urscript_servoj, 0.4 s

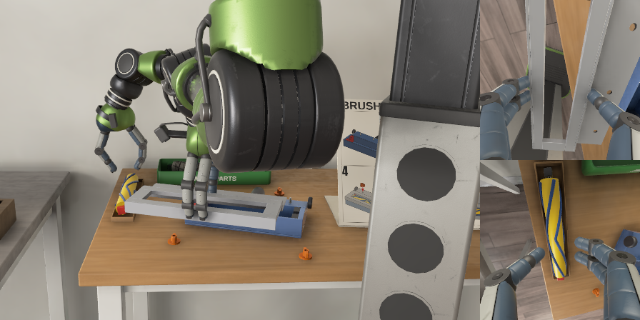R joints 6 16 69 20 -61 139, 585 -250 95, -14 -8 -99, -86 -49 16, 42, tips 0 -30 146, 12 29 147, -12 28 147. L joints -49 -25 119 21 -59 147, 239 -15 149, 0 0 -100, 21 -98 0, 77, tips 0 47 145, 12 -47 147, -12 -47 147. Torso joints 792. Base. Camera -152 713 474, 39 -87 -29, -91 -42 3
servoj([0.0965, 0.2769, 1.2111, 0.3446, -1.0649, 2.4206]) # right
rq_move(170) # right
set_thumb([0.000, -0.030, 0.146]) # right
set_index([0.012, 0.029, 0.147]) # right
set_middle([-0.012, 0.028, 0.147]) # right
servoj([-0.8625, -0.4380, 2.0750, 0.3615, -1.0312, 2.5570]) # left
rq_move(100) # left
set_thumb([0.000, 0.047, 0.145]) # left
set_index([0.012, -0.047, 0.147]) # left
set_middle([-0.012, -0.047, 0.147]) # left
set_torso([0.792])
set_base([0.000, 0.000, 0.0000])

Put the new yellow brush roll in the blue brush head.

servoj([0.0717, 0.3569, 0.9875, 0.3026, -0.9662, 2.4314]) # right
rq_move(169) # right
set_middle([-0.012, 0.029, 0.147]) # right
servoj([-0.8622, -0.4384, 2.0759, 0.3619, -1.0312, 2.5568]) # left
rq_move(129) # left
set_thumb([0.000, 0.017, 0.139]) # left
set_index([0.012, -0.023, 0.144]) # left
set_middle([-0.012, -0.023, 0.144]) # left
set_base([0.000, 0.000, 0.0002])
